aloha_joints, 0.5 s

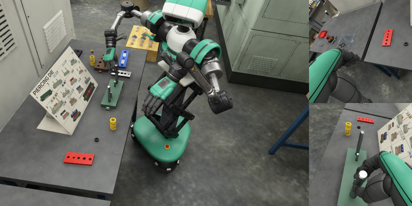R joints 95 87 -95 131 -79 43 -165, 384 -170 992, -19 37 -91, 86 50 3, 11, tips 14 33 124, 24 59 125, 6 61 125, -10 43 56, -22 42 51. L joints 71 59 -23 104 65 -105 25, 500 339 1189, 0 0 -100, -100 0 0, 96, tips 15 12 123, 21 -106 124, 4 -106 125, -13 -107 122, -28 -104 102. Torso joints 270. Base. Camera 964 806 1849, -50 -51 -70, -78 61 11
[1.231, 1.022, -0.394, 1.822, 1.135, -1.827, 0.437, 1.00, 0.015, 0.012, 0.123, 0.021, -0.106, 0.124, 0.004, -0.106, 0.125, -0.013, -0.107, 0.122, -0.028, -0.104, 0.102, 1.657, 1.526, -1.657, 2.287, -1.374, 0.750, -2.887, 0.12, 0.014, 0.033, 0.124, 0.024, 0.059, 0.125, 0.006, 0.061, 0.125, -0.010, 0.043, 0.056, -0.022, 0.042, 0.051, 0.270, 0.000, 0.000, 0.000]

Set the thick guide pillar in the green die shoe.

[1.231, 1.023, -0.393, 1.823, 1.135, -1.827, 0.438, 1.00, 0.015, 0.012, 0.123, 0.021, -0.106, 0.124, 0.004, -0.106, 0.125, -0.013, -0.107, 0.122, -0.028, -0.104, 0.102, 1.657, 1.500, -1.653, 2.288, -1.449, 0.772, -2.836, 0.00, 0.016, 0.045, 0.121, 0.023, 0.054, 0.123, 0.006, 0.055, 0.123, -0.010, 0.043, 0.056, -0.021, 0.041, 0.051, 0.270, 0.000, 0.000, 0.000]
